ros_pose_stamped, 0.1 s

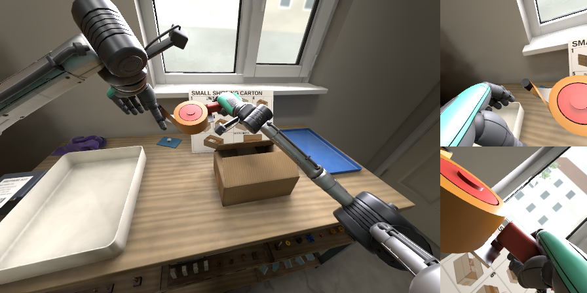R 712 -138 229, 72 7 -69, 64 33 70, 0, tips 23 66 106, 22 69 126, 5 29 83, -9 27 72, -17 26 78. L 565 76 294, 27 -16 -95, -83 -54 -14, 88, tips 15 6 124, 21 -97 125, 4 -98 125, -12 -98 122, -27 -94 107. Base. Head -12 26. Camera 178 -19 468, 78 -19 -60, -21 -98 4
right_pose: {position: {x: 0.7124, y: -0.1378, z: 0.2287}, orientation: {x: 0.520, y: 0.758, z: 0.252, w: 0.303}}
right_gripper: {position: 0.0000}
right_thumb: {thumb_x: 0.0235, thumb_y: 0.0655, thumb_z: 0.1061}
right_index: {index_x: 0.0220, index_y: 0.0691, index_z: 0.1263}
right_middle: {middle_x: 0.0050, middle_y: 0.0294, middle_z: 0.0827}
right_ring: {ring_x: -0.0085, ring_y: 0.0271, ring_z: 0.0724}
right_little: {little_x: -0.0175, little_y: 0.0263, little_z: 0.0785}
left_pose: {position: {x: 0.5654, y: 0.0757, z: 0.2939}, orientation: {x: 0.864, y: -0.477, z: 0.158, w: 0.004}}
left_gripper: {position: 0.0885}
left_thumb: {thumb_x: 0.0148, thumb_y: 0.0060, thumb_z: 0.1243}
left_index: {index_x: 0.0207, index_y: -0.0969, index_z: 0.1253}
left_middle: {middle_x: 0.0042, middle_y: -0.0980, middle_z: 0.1253}
left_ring: {ring_x: -0.0123, ring_y: -0.0984, ring_z: 0.1215}
left_little: {little_x: -0.0269, little_y: -0.0938, little_z: 0.1074}
base: {forward: 0.0000, left: 0.0000, turn_left: 0.000}
head: {pan: -0.211, tilt: 0.449}

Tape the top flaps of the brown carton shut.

right_pose: {position: {x: 0.7230, y: -0.1830, z: 0.2738}, orientation: {x: 0.498, y: 0.742, z: 0.271, w: 0.359}}
right_thumb: {thumb_x: 0.0247, thumb_y: 0.0780, thumb_z: 0.0961}
right_index: {index_x: 0.0212, index_y: 0.0601, index_z: 0.1246}
right_middle: {middle_x: 0.0058, middle_y: 0.0290, middle_z: 0.0783}
right_ring: {ring_x: -0.0091, ring_y: 0.0277, ring_z: 0.0686}
right_little: {little_x: -0.0118, little_y: 0.0246, little_z: 0.0738}
left_pose: {position: {x: 0.5629, y: 0.0669, z: 0.2944}, orientation: {x: 0.858, y: -0.489, z: 0.158, w: 0.007}}
left_gripper: {position: 0.0845}
left_thumb: {thumb_x: 0.0148, thumb_y: 0.0070, thumb_z: 0.1243}
left_index: {index_x: 0.0207, index_y: -0.0959, index_z: 0.1253}
left_middle: {middle_x: 0.0042, middle_y: -0.0960, middle_z: 0.1253}
left_ring: {ring_x: -0.0123, ring_y: -0.0971, ring_z: 0.1216}
left_little: {little_x: -0.0278, little_y: -0.0971, little_z: 0.1056}
